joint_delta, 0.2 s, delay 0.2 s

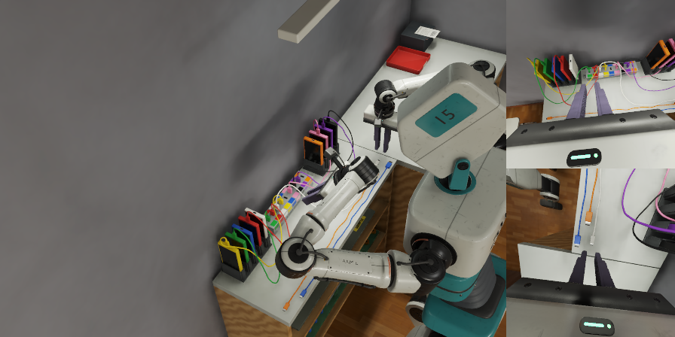R joints 98 70 -101 110 -90 86 -53, 416 -359 57, 0 -2 -100, 100 4 0, 20. L joints 106 34 -79 131 -107 101 94, 442 103 244, 64 1 -76, 0 -100 0, 20. Torso joints 354. Base. Camera -141 1035 1544, 44 -53 -72, -83 -55 -11

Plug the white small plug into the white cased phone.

R499484472503497468533500 B500500500
